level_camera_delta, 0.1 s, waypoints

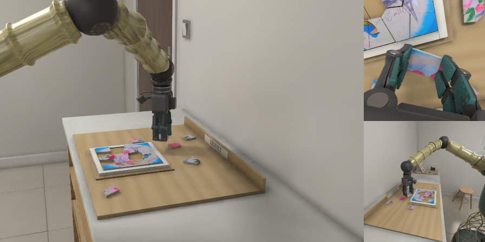R -62 465 1369, 1 100 0, 21 0 98, 51. Camera 1342, 0 29 96, 100 -2 0

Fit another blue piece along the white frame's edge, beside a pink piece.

R414509486500561502496
